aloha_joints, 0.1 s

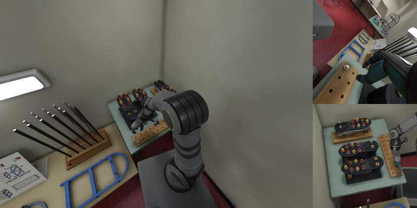R joints -24 11 -17 129 52 54 -127, 340 145 890, 1 0 -100, -13 99 -1, 14, tips 13 20 104, 13 58 105, 5 36 62. Torso joints 520. Base. Camera 14 134 1490, 63 -21 -75, -32 -95 0
[-0.424, 0.187, -0.300, 2.255, 0.912, 0.945, -2.223, 0.17, 0.013, 0.020, 0.104, 0.013, 0.058, 0.105, 0.005, 0.036, 0.062, 0.520, 0.000, 0.000, 0.000]

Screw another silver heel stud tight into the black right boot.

[-0.437, 0.286, -0.236, 2.310, 1.002, 0.884, -2.399, 0.18, 0.013, 0.021, 0.104, 0.012, 0.058, 0.105, 0.005, 0.036, 0.063, 0.520, 0.000, 0.000, 0.000]
